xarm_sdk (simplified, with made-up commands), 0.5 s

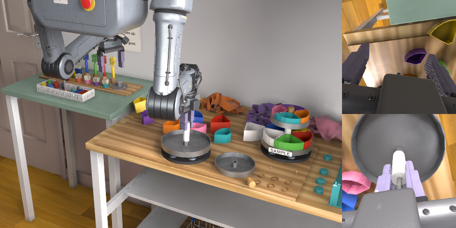R 311 -167 129, 0 1 -100, -97 25 0, 23. L 439 266 257, 0 0 -100, 95 -32 0, 94. Base. Camera -1008 -799 830, 81 43 -41, 47 -88 1
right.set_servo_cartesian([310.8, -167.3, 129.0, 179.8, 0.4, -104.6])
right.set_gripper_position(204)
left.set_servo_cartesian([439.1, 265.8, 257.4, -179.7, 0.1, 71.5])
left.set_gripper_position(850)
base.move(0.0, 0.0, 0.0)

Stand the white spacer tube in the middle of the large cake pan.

right.set_servo_cartesian([310.8, -167.3, 128.5, 179.9, 0.5, -104.7])
right.set_gripper_position(358)
left.set_servo_cartesian([439.1, 265.8, 257.4, -179.8, 0.1, 71.5])
base.move(-0.1, 0.1, 0.0)
